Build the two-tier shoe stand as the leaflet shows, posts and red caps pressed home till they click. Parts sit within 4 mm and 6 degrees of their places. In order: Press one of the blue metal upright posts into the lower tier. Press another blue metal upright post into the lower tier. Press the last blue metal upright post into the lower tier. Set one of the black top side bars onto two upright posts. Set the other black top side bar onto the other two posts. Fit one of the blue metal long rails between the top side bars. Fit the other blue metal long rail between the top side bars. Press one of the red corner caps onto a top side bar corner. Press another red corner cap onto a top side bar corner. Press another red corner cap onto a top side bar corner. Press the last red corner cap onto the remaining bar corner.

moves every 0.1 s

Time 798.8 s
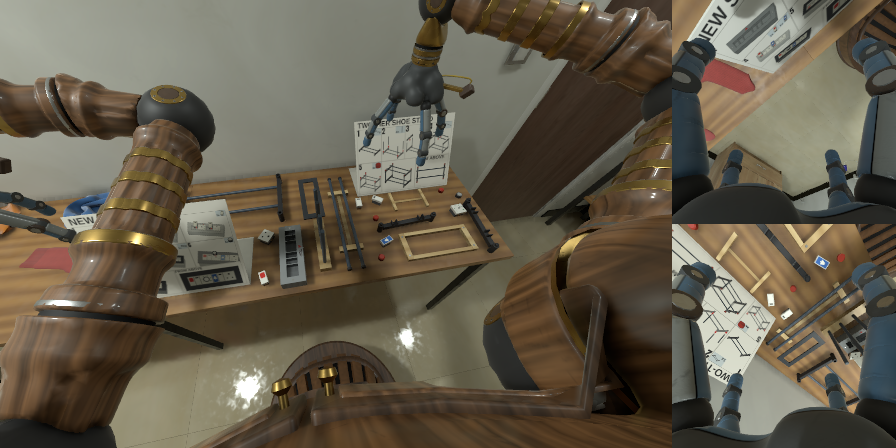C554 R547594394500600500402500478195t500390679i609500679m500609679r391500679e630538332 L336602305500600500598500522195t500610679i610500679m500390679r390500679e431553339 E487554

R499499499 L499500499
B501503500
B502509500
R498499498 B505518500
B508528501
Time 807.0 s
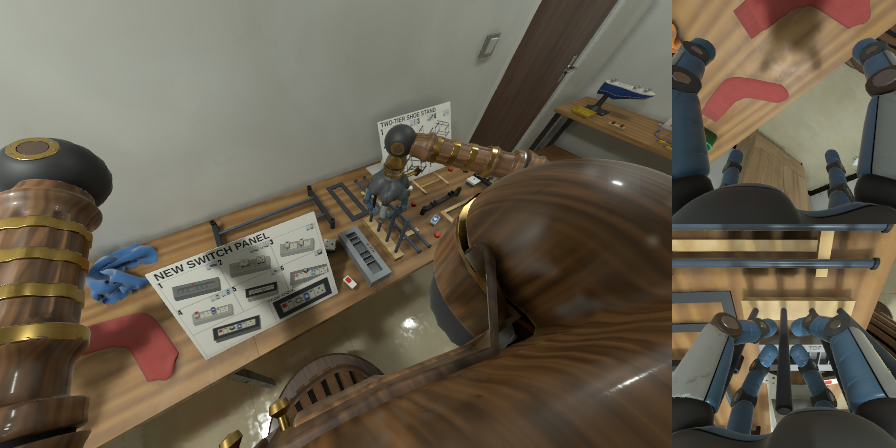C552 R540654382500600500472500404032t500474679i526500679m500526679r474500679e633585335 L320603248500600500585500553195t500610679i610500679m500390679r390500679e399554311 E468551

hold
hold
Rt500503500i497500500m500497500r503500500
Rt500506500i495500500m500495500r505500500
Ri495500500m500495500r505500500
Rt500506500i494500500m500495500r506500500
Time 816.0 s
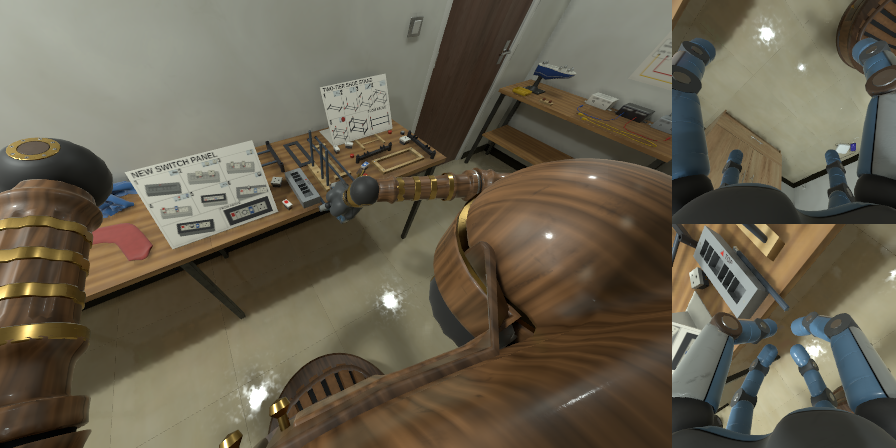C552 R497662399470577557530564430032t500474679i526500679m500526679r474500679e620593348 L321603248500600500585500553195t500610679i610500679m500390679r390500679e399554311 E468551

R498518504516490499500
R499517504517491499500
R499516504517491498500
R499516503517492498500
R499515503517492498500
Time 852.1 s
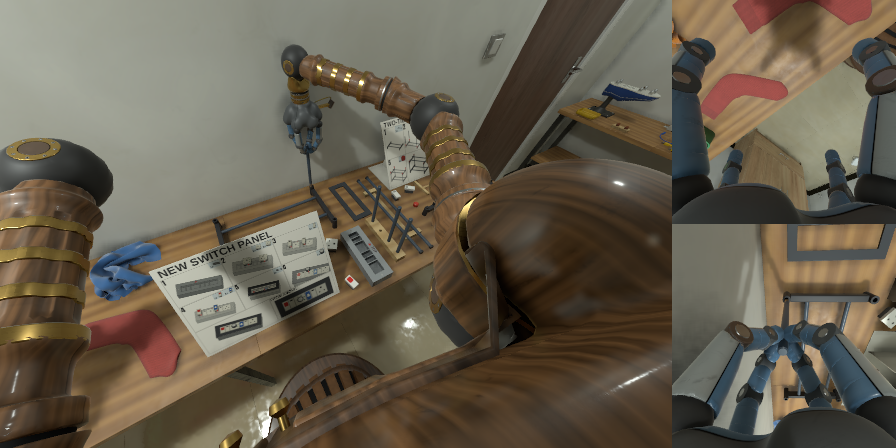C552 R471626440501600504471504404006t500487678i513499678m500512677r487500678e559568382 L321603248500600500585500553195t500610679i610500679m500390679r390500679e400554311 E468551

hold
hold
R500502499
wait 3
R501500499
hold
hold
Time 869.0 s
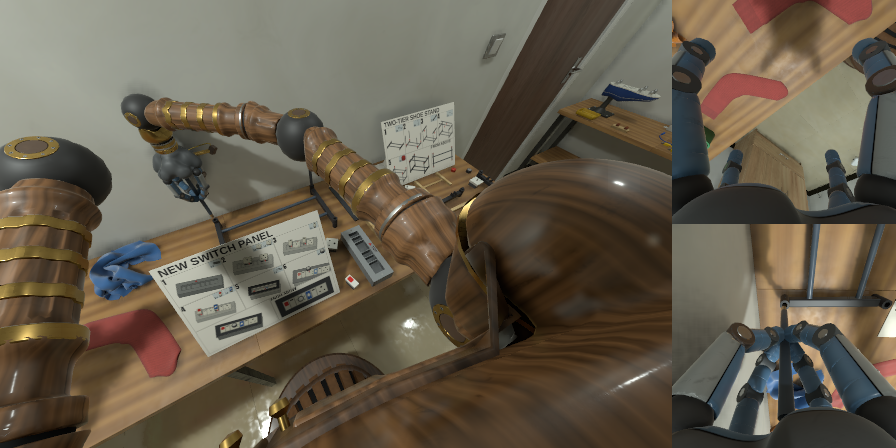C552 R379639391500600500471500404006t500488678i513500678m500514678r487500678e481568363 L321603248500600500585500553195t500610679i610500679m500390679r390500679e400554311 E468551

hold
hold
R503499499
hold
R503499500
hold
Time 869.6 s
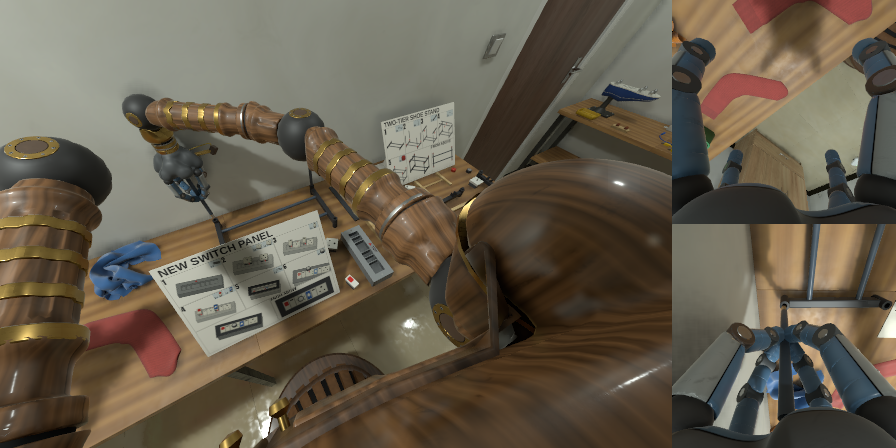C552 R379639391500600500471500404006t500488678i513500678m500514678r487500678e481568364 L321603248500600500585500553195t500610679i610500679m500390679r390500679e400554311 E468551

hold
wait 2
R501501499499500500500
R501503499
R502504499
R502503500
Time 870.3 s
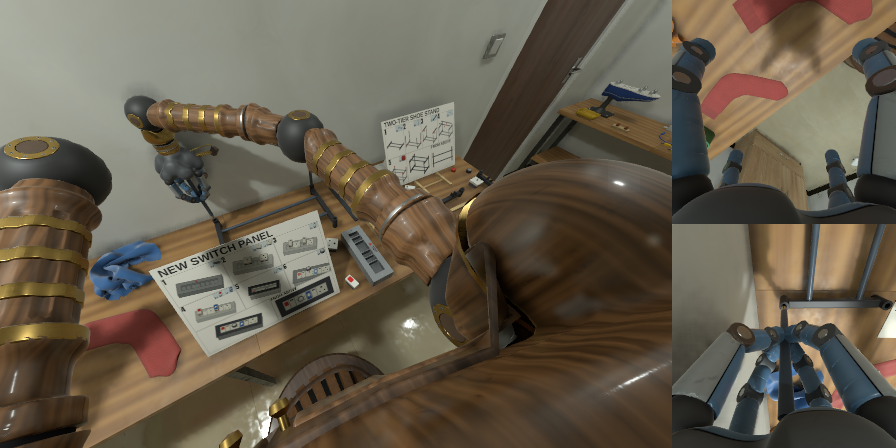C552 R379641391500600499471499404006t500488678i513500678m500514678r487500678e481569363 L321603248500600500585500553195t500610679i610500679m500390679r390500679e400554311 E468551

R502504500
R502504499
R502504499
R502504499
R502504499
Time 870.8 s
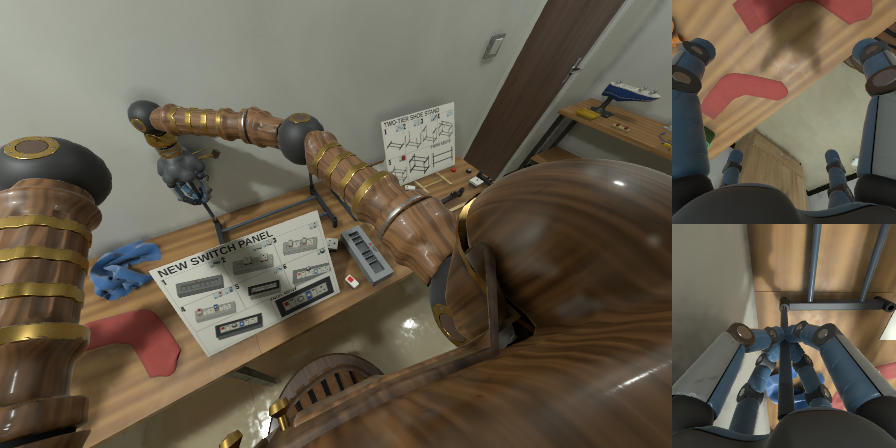C552 R379643391500600499471499404006t500488678i513500678m500514678r487500678e481571363 L321603248500600500585500553195t500610679i610500679m500390679r390500679e400554311 E468551

R502504500
R502504500
R502504499
R502504499
R502504500
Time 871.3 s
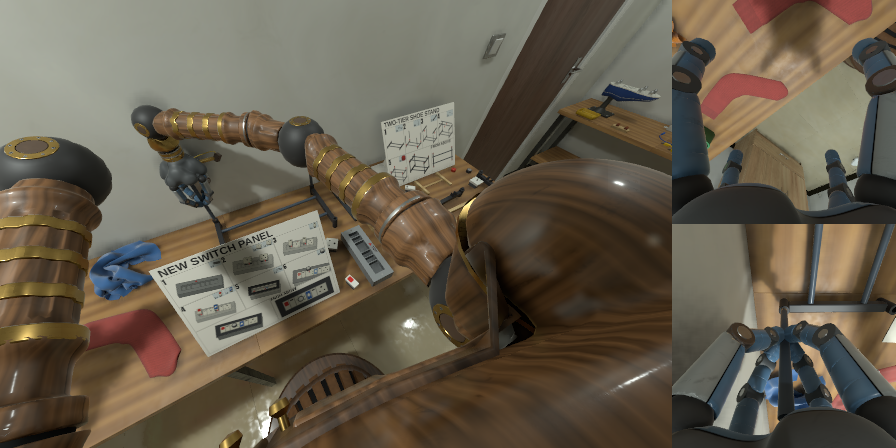C552 R380646391500600499471499404006t500488678i513500678m500514678r487500678e481573363 L321603248500600500585500553195t500610679i610500679m500390679r390500679e400554311 E468551

R502503500
R501503499
R501504499
R502505499
R502507499t500522485i466502475m500466474r534503475
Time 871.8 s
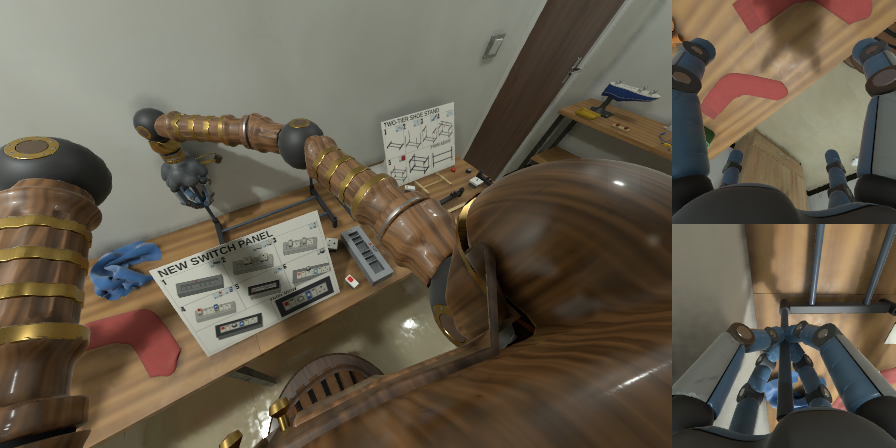C552 R379648391500600499471499404006t500488678i513500678m500514678r487500678e480574363 L321603248500600500585500553195t500610679i610500679m500390679r390500679e400554311 E468551

R502509500
R502511500
R501499500i466500474m500467475r534500474
hold
hold
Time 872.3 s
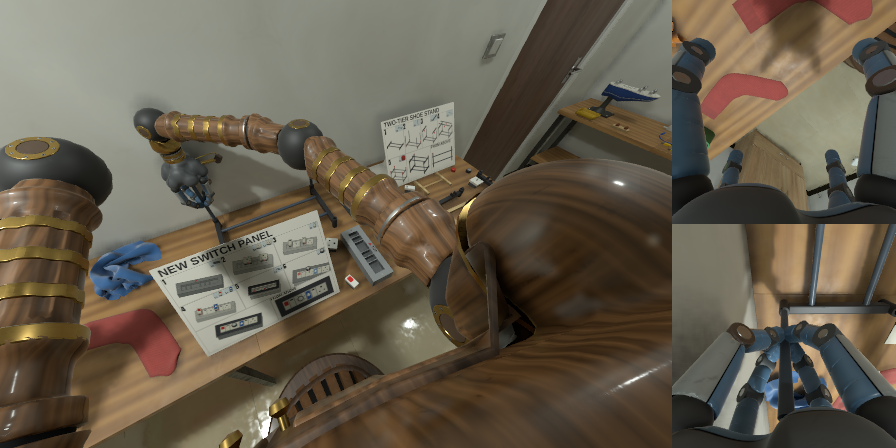C552 R379648391500600499471499404006t500489678i513500678m500514678r488500678e480574363 L321603248500600500585500553195t500610679i610500679m500390679r390500679e400554311 E468551

hold
hold
hold
R502498498
R502497498
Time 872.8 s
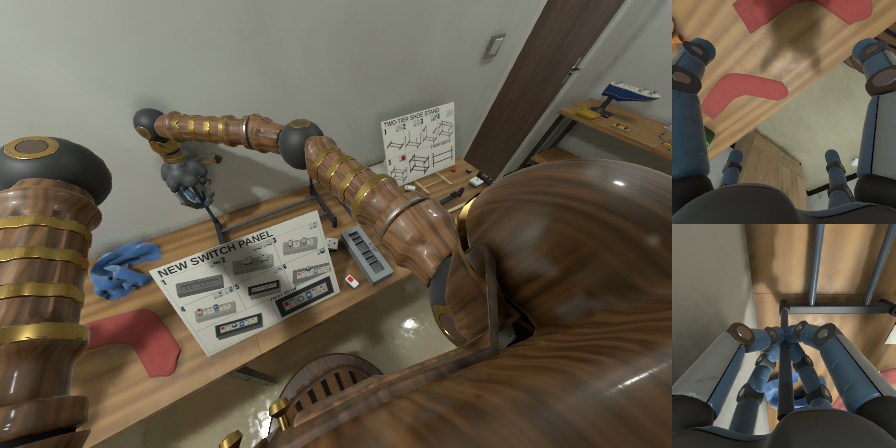C552 R379648391500600499471499404006t500489678i513500678m500514678r487500678e481574363 L321603248500600500585500553195t500610679i610500679m500390679r390500679e400554311 E468551

R502496499
R502495500
hold
hold
hold
R502500499
